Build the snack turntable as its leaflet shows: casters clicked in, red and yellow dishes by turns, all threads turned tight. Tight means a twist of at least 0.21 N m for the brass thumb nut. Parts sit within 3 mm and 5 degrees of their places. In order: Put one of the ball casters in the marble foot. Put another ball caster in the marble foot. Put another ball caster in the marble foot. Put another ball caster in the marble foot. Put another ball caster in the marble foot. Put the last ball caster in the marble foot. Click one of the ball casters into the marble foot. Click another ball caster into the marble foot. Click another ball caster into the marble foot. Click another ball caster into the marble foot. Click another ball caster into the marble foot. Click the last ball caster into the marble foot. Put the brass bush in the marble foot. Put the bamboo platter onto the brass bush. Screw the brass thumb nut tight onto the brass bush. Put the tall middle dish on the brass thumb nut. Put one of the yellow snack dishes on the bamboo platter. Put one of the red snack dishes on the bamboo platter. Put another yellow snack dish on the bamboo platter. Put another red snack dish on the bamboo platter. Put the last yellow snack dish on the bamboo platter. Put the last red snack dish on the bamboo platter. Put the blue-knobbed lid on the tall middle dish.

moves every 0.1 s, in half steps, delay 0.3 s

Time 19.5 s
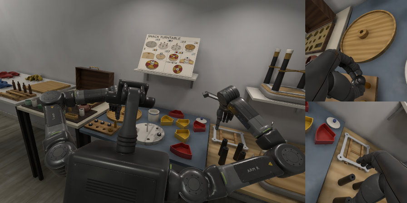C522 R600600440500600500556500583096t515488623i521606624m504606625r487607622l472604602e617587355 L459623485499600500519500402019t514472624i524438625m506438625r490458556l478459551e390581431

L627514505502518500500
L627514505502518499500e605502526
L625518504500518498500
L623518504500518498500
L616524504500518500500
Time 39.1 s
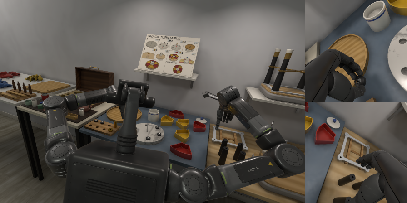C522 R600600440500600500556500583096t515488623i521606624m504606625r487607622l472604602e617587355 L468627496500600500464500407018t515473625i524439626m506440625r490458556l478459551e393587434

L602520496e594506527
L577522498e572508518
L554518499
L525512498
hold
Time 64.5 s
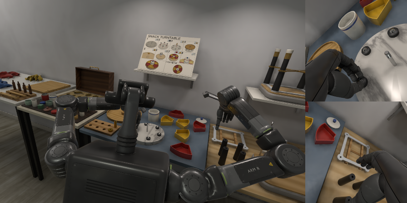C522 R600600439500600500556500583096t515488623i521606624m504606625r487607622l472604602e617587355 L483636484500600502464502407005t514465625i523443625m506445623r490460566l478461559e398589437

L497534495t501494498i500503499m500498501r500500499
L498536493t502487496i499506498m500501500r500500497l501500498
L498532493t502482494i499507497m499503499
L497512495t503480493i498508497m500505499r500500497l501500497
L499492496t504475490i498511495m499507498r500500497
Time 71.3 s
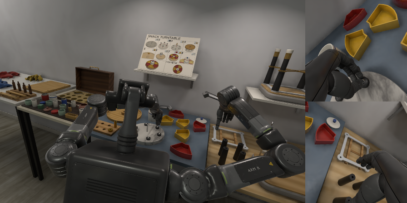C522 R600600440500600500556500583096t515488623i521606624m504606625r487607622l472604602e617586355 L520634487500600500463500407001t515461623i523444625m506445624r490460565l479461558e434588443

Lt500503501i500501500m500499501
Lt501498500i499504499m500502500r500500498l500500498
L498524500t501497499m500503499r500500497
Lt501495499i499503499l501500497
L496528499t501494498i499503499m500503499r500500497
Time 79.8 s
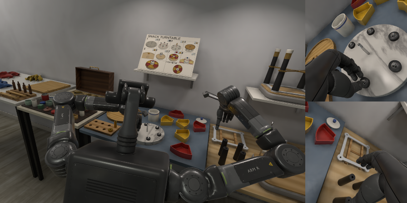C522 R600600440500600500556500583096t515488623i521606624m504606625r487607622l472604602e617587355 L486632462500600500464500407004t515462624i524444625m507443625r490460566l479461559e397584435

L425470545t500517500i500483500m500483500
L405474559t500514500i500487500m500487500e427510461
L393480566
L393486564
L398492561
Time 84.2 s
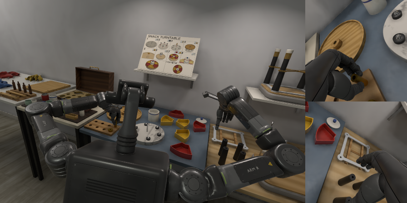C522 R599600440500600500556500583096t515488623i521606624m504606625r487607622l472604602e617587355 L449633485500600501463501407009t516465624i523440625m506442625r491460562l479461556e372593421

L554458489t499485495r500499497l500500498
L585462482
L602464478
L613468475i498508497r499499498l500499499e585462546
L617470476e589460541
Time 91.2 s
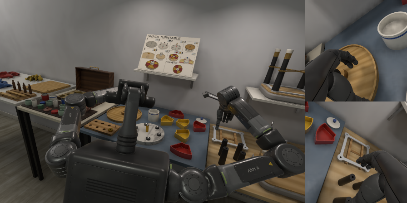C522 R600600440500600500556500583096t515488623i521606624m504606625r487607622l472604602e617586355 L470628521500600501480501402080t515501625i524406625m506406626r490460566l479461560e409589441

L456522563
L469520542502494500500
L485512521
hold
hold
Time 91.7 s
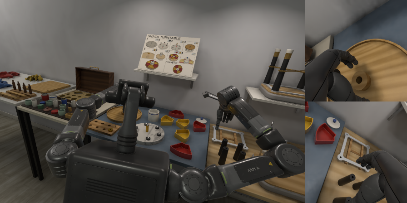C522 R600600440500600500556500583096t515488623i521606624m504606625r487607622l472604602e617586355 L456634540500600500487500401080t515501625i524406625m506406626r490460566l479461560e423595444

hold
L497498497500500500500
hold
L499498496
L500508494t500496500i500506500m500505500
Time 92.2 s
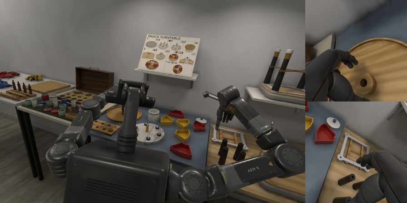C522 R600600440500600500556500583096t515488623i521606624m504606625r487607622l472604602e617586355 L455635542500600500489500401080t515501625i524406625m506406626r490460566l479461560e425595444

L500522492
L498536491i500506501m500505500
L500538494t500497500i500506501m500505500
L499528496t500497500i500505500m500505500
L499514498t500497500i500503500m500505500
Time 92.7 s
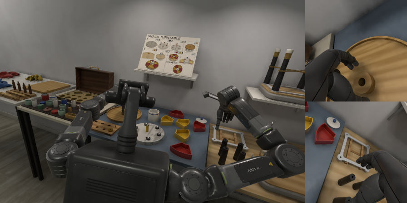C522 R600600440500600500556500583096t515488623i521606624m504606625r487607622l472604602e617587355 L456639542500600500489500401071t515497625i524411625m506411626r490460566l479461560e423597444

Lt500497500i500503500m500505500
Lt500497500i500504500m500505500
Lt500497500m500505500
Lt500496500i500504500m500505500
Li500505500m500506500
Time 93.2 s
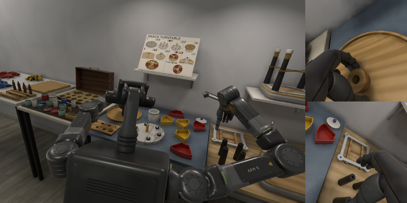C522 R600600440500600500556500583096t515488623i521606624m504606625r487607622l472604602e617586355 L455643542500600500489500401060t515493625i524418626m506418626r490460566l479461560e422599444

Lt500496500i500505500m500506500
Lt500496500i500506500m500506500
Lt500496500i500506500m500506500
Lt500495500i500500499m500500499
Lt500499500i500502500m500501500
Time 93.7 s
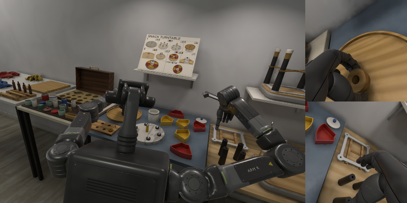C522 R600600440500600500556500583096t515488623i521606624m504606625r487607622l472604602e617586355 L456643542500600500489500401047t515488625i524425626m506426626r490460566l479461560e422599444

Lt501488499i499507499m500506498r500500499l500500499
Lt502476495i499514497m500513496r500500497l500500497
Lt503468491i498517495m500516494l501500497
Li498516496r500500497
Lt503467491i498517496m499517494r500500497l501499497
hold
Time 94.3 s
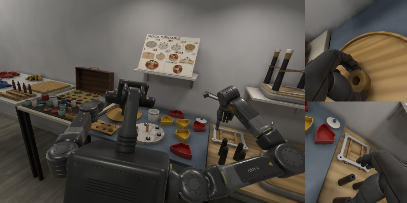C522 R600600440500600500556500583096t515488623i521606624m504606625r487607622l472604602e617587355 L456643542500600500488500401040t515484624i524429625m506429625r490460563l479461557e422599444

L498486493r500500497
L498466491r500500497l500500498
L506440477e487464495
L520422451
L535416424r500499498l500499498
L549426411
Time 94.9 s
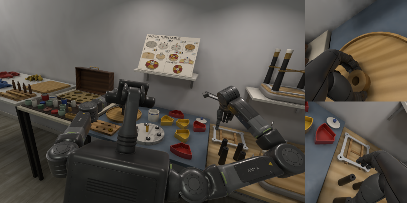C522 R600600440500600500556500583096t515488623i521606624m504606625r487607622l472604602e617587355 L455640541500600500489500401039t515484624i524430625m505430625r490460559l479460553e420597444

L559440403
L566452399t502467491r499499499l500499499
L571458396e491462487
L573462397
L573468397r500498499
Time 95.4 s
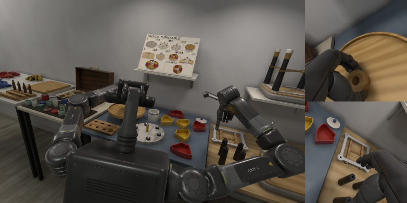C522 R600600440500600500556500583096t515488623i521606624m504606625r487607622l472604602e617586354 L466624523500600501489501401039t515484624i524430625m505430625r491459557l479459551e409586440

L575474397
L575480397
L577484396e537472499
L574490399e544472498
L571496404e548478499
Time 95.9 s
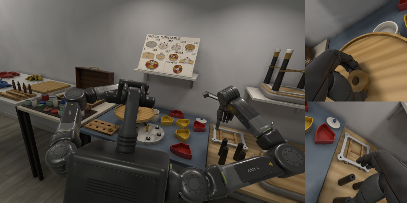C522 R600600440500600500556500583096t515488623i521606624m504606625r487607622l472604602e617586355 L483617499500600501489501401039t515484624i524430625m505430625r490457556l478458551e410579438

L561506420e545488503
L545514443e538496503
L525512467
L510508484
hold
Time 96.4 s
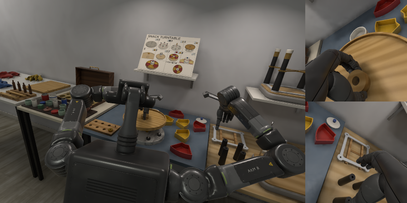C522 R600600440500600500556500583096t515488623i521606624m504606625r487607622l472604602e617586355 L501617477500600501489501401039t515484624i524430625m505430625r490457555l478458551e419574438

hold
hold
L497502503
L499512506
L497518505500500498500
L498520501
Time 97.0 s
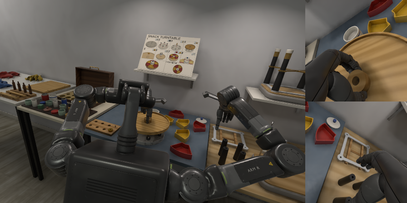C522 R600600440500600500556500583096t515488623i521606624m504606625r487607622l472604602e617586355 L503619475500600500489500401039t515484624i524430625m505430625r490457555l478458551e421574438

L496518499
L499518498
L499512498
L499504498
hold
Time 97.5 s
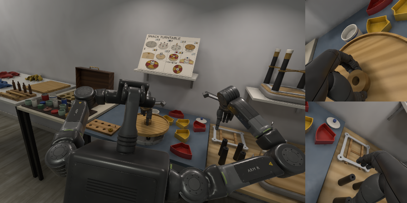C522 R600600440500600500556500583096t515488623i521606624m504606625r487607622l472604602e617586355 L503625476501600500489501401039t515484624i524430625m505430625r490457555l478458551e420577439

hold
hold
L500498498
L501496496
L501494494
hold
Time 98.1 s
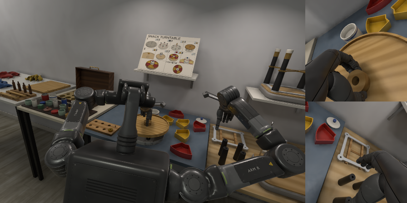C522 R600600440500600500556500583096t515488623i521606624m504606625r487607622l472604602e617586355 L503625476501600500489500401039t515484624i524430625m505430625r490457555l478458551e420577439

L498494493
L493494496
hold
L494496499i497517495m501517494
L496500499
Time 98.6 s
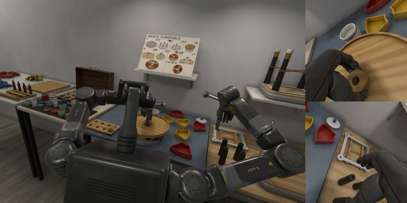C522 R600600440500600500556500583096t515488623i521606624m504606625r487607622l472604602e617586355 L503625475501600500488501401039t515484624i524430625m505430625r490457555l478458551e420577439

L498504500
hold
hold
hold
L498506500
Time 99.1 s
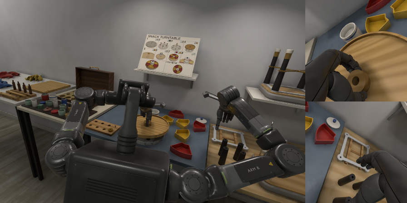C522 R600600440500600500556500583096t515488623i521606624m504606625r487607622l472604602e617586355 L503626475501600500488500401039t515484624i524430625m507429625r490457555l478458551e420578440

L498518500
L498526500500500502500
L498522500e505508503
L498514500e506502501
L499508498502500500500
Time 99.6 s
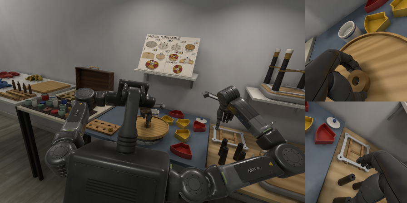C522 R600600440500600500556500583096t515488623i521606624m504606625r487607622l472604602e617586355 L503629476500600500489500401039t515484624i524430625m507429625r490457555l478458551e420580440

L499500498
hold
hold
L498500500t502475495i498513497m500513496
Lt501491499i499504499m500504499
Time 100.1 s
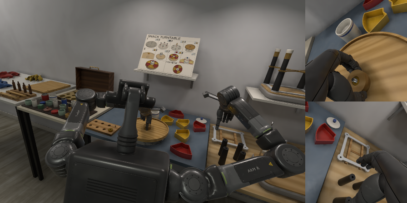C522 R600600440500600500556500583096t515488623i521606624m504606625r487607622l472604602e617587355 L503632476500600501489501401039t515484624i524430625m507430625r490457555l478458551e421580440

Lt500501500i500499500m500499500
Lt500501500
Lt500501500i500498500m500498500
L497496497t500502500i500498500m500498500
L497476497t500504500i500493500m500493500r500501501l500501501
L495454497t500507500i499489500m500489500r500501502
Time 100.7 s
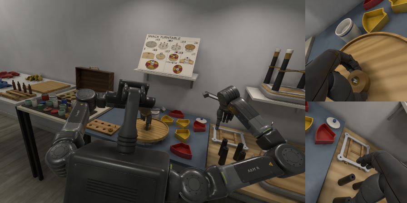C522 R600600440500600500556500583096t515488623i521606624m504606625r487607622l472604602e617587355 L503632476500600501488501401044t514487624i525428626m507427626r490457555l478458551e421580440

L486442499t500503500r500501505l500501504
L467448498t501500500m500495500r500501504l501501504
L437464497r500502506l501501506
L409480494r500500504e416496483
L386494492t500499500r500499503l500500503e395504474
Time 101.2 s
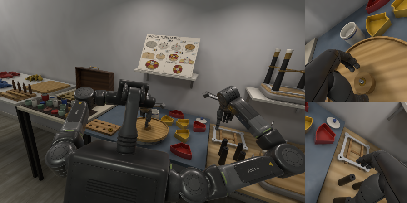C522 R600600440500600500556500583096t515488623i521606624m504606625r487607622l472604602e617587355 L501624476500600501488501401060t515492624i524417626m507416626r490458560l478460554e418577439

L378502492r500500502l500500502e391512467
L374508492e386524461
L376512492498500500500e391532457
L378516492r500501501e395534449
L380524493e401536442
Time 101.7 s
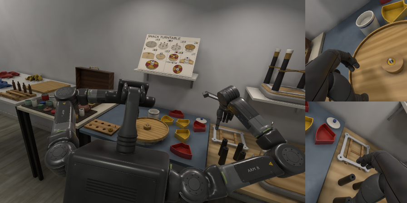C522 R599600440500600500556500583096t515488623i521606624m504606625r487607622l472604602e617587355 L476623474500600501489501401059t515490624i524417626m507416626r490459565l478461559e395578432

L386534492
L402540494
L431542495
L460538496
L482524498
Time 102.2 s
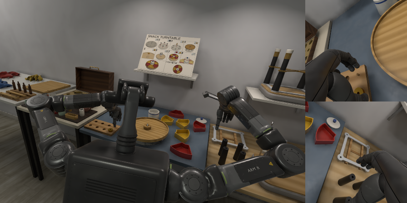C522 R599600440500600500556500583096t515488623i521606624m504606625r487607622l472604602e617586355 L449629473500600501489501401059t515490624i524417626m507416626r490460566l479461559e372588419

hold
hold
hold
hold
R481492495 L500508500t500497500i500502500m499503500
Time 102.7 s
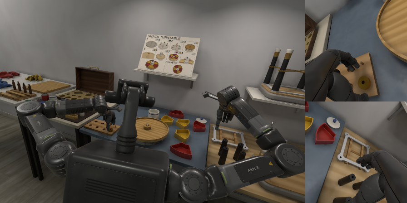C522 R600600440500600500556500583096t515488623i521606624m504606625r487607622l472604602e617586355 L444635473500600500488500401059t515490624i524417626m507416626r490460566l479461559e367591416

R461488492 L500520500t500495500i500505500m499506500
R438488491 L500528498
R430494491 L499526498t500496500i500505500m500506499
R436502490 L499516498500500500500t500496500i500505500m500506499
R451506492 Lt500496500i500505500m500506500
R475504494 Lt500496500i500506500m500505500
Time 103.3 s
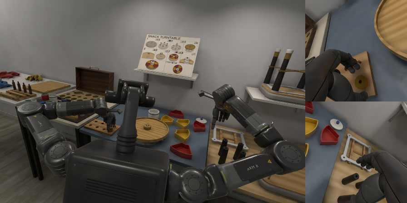C522 R590599438500600500556500583096t515488623i521606624m504606625r487607622l472604602e616584357 L444639473500600500489500401048t515485624i524421626m506422626r490460566l479461559e368593416

Lt500496500i500506500m500505500
R499498498 Lt500496500i500506500m500505500
Lt500496500i500506500m500505500
Lt500495500i500506500m500505500
Lt500495500i500506500m500505500
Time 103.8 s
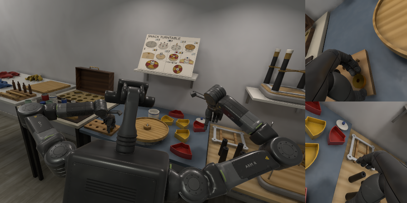C522 R584600438500600500556500583096t515488623i521606624m504606625r487607622l472604602e615583359 L444640473500600500489500401034t515480625i524430626m506431625r490460566l479461559e367593416

Lt499495500i500506500m500505500
Lt500496499i500503499m500502499
Lt501487497i499505498m500505498r500499498l500500499
Lt502479494i498508497m500508496r500500497l501500497
Lt502477494i498510497m500510496
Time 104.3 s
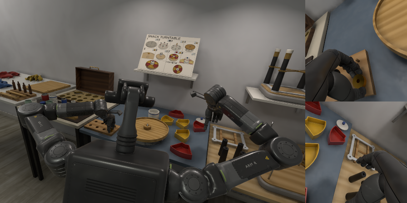C522 R584600438500600500556500583096t515488623i521606624m504606625r487607622l472604602e615583359 L444640473500600500489500401025t515477625i524437626m506436626r490460566l479461559e367593416

L500494498t502478493i498512496m500511495r500500497
L500480498r500500497l501500498
L500464500l500500498
L498456500r500500497l500500498e504478499
L499454498500498502500m499511496l500500498
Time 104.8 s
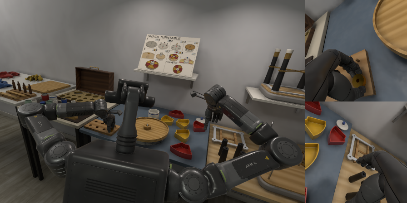C522 R584600438500600500556500583096t515488623i521606624m504606625r487607622l472604602e615583359 L444640473500600500489500401023t516474624i523437625m506436625r490460561l479461556e368593416

L499450496500488500500
L501444494500476500500r499499498l500499498
L502440492500468500500
L502440490500466500500
L502448492500470500500t501479494r500499499l500499499
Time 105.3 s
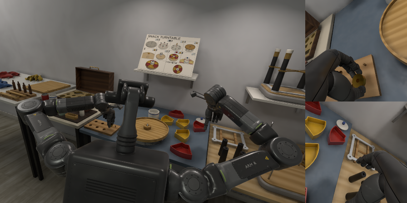C522 R584600438500600500556500583096t515488623i521606624m504606625r487607622l472604602e615583359 L444629472500600500496500400022t516474624i523437625m506436625r490460558l479460553e369588416

L502460492500476500500
L499476496500486500500
Lr500499499l500499499
hold
hold
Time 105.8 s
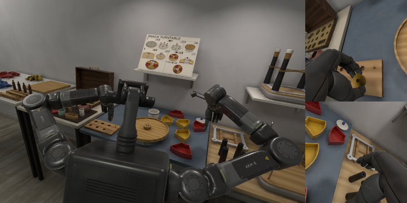C522 R584600438500600500556500583096t515488623i521606624m504606625r487607622l472604602e615583359 L444618471500600500518500402022t516474624i523437625m506436625r490459557l478459552e374582419

L500498498
hold
B500501497
B500504487
B499509473
B499513458
B499517445
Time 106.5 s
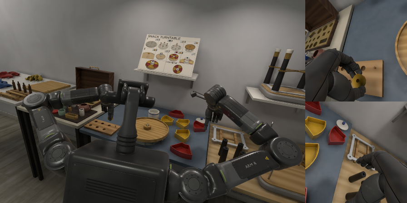C522 R584600437500600500557500582096t515488623i521606624m504606625r487607622l472604602e615583358 L445618471500600500517500402022t516474624i523437625m506436625r490458556l478458551e375582421

B499520435
B498523428
B498524424
B499525423
B499524424
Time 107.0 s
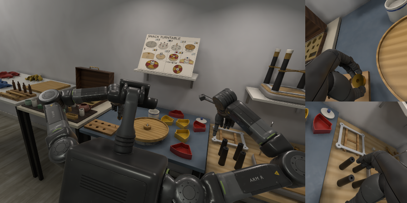C522 R595600417500600500571500571096t515488623i521606624m504606625r487607622l472604602e610583331 L464618476500600500499500400022t516474624i523437625m506436625r490458556l478458551e387582441

B499522429
B499520436
B499516448
B499513460
B499508474
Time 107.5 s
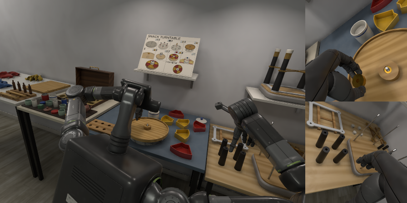C522 R603600386500600500587500550096t515488623i521606624m504606625r487607622l472604602e595583300 L492618477500600500473500404022t516474624i523437625m506436625r490458556l478458551e409582463

hold
hold
hold
Lt500478494i499511497m500511495r500499500
hold
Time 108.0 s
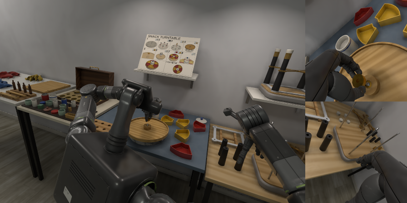C522 R603600373500600500591500540096t515488623i521606624m504606625r487607622l472604602e589583291 L503618476500600500463500407022t516474624i523437625m506436625r490458556l478458551e416582469

hold
L499498498
L500500498
hold
hold
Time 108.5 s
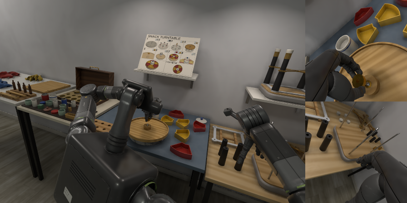C522 R604600374500600500591500541096t515488623i521606624m504606625r487607622l472604602e589583291 L503618475500600500463500407022t515475624i524438625m506436625r490457556l478458551e416582469

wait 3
L499498498
Lt502478493
hold
hold
L500506498
L500514498
L499520498
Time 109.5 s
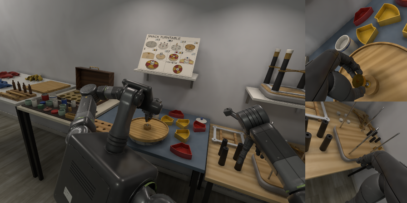C522 R604600374500600500591500541096t515488623i521606624m504606625r487607622l472604602e589583291 L503618475500600500463500407022t515474624i524438625m506436625r490457556l478458551e416582469

L498518500
L498516500
L498514500t503478493
L498514500
L498512500
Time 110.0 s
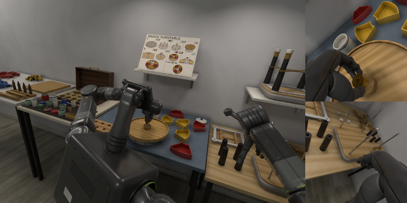C522 R604600374500600500591500541096t515488623i521606624m504606625r487607622l472604602e589583291 L503622475500600500463500407022t515474624i524438626m506436625r490457556l478458551e416584469

L498508500
hold
hold
L499498498500514500500t502474492i497512496m499513495
L500496498500532500500t503468488i497516494m499516493
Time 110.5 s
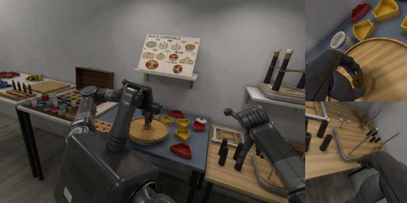C522 R604600374500600500591500541096t515488623i521606624m504606625r487607622l472604602e589583291 L503626475500600500463500407022t516474624i524438626m506436625r490457556l478458551e416585470

L500496498500566500500t503467487
L500498498500596500500t503466487i497518493m500517492e436532490
L499496498500612498500
L499496498500612498500t502466487
L499498498500610498500
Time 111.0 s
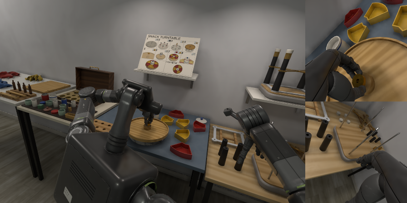C522 R604600374500600500591500541096t515488623i521606624m504606625r487607622l472604602e589583291 L503626475499600500439500421021t517474624i524438625m505437625r490457556l478458551e408589469

L499498498500610498500
L499498498500612500500
L499498498500616500500
L499498496500622500500
L499498496500624498500
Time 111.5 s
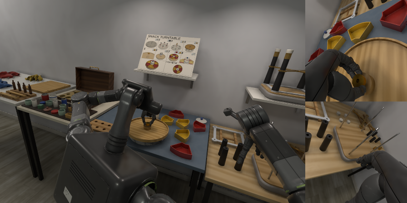C522 R604600374500600500591500541096t515488623i521606624m504606625r487607622l472604602e589583291 L503626475500600500400500499021t517474624i523438625m506437625r490457556l478458551e405595468

L499498496500626498500e606500520
L499498498500626500500t500466487
L499496498502618500500e612486507
L499496498502600500500
L499496498501582502500
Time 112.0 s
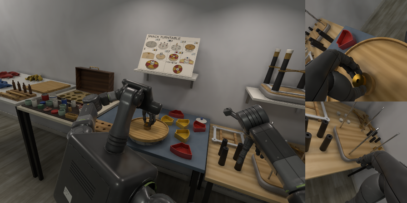C522 R603600374500600500591500541096t515488623i521606624m504606625r487607622l472604602e589583291 L503626474501600499444501583021t518474624i523438625m506437625r490457556l478458551e424597473

L499496498501570502500e562468491
L499496498501548502500t499466487e542460490
L499496498502524500500
hold
hold
